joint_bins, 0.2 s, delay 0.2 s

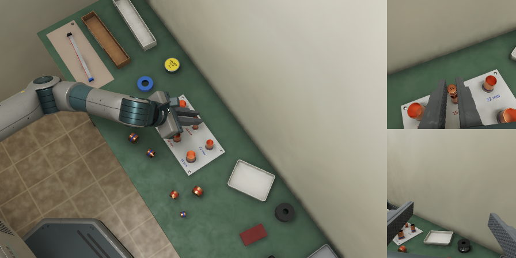R joints 5 38 59 114 -78 85 -18, 478 -538 284, 84 54 -7, 51 -82 -24, 128. L joints 56 13 -55 104 -151 89 40, 711 -42 90, 61 -27 -74, -41 -91 0, 16. Torso joints 691. Camera 342 -375 1338, 25 23 -94, 71 -70 2

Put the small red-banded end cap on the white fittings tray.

128 128 128 128 128 128 128 255 132 113 123 116 121 129 132 0 128
